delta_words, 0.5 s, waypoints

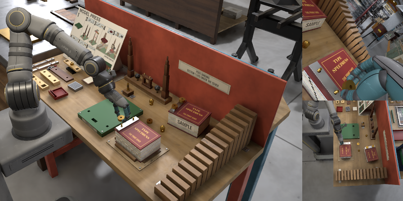R -93 749 892, 1 100 -1, 78 -1 -62, 18, tips 13 24 104, 17 54 105, 3 56 105. Base. Camera 1765, 2 60 80, 100 -3 0

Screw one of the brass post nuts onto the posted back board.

R right 1 down 15 away 3 tipnear 2 tipleft 2 close 15t500512496i500494498m500494498 B500500500
